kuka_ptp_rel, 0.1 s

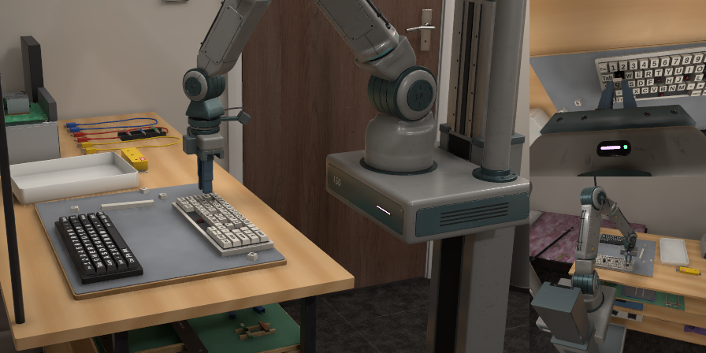R joints -7 35 -34 124 37 32 -56, 443 -156 69, 1 -1 -100, 0 100 -1, 15. Torso joints 526. Base. Camera 988 1479 646, -37 -88 -31, -92 39 0

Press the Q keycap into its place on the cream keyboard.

PTP_REL {A1 0.07, A2 -0.15, A3 0.15, A4 0.35, A5 0.09, A6 -0.35, A7 -0.25}
GRIP(0.0)
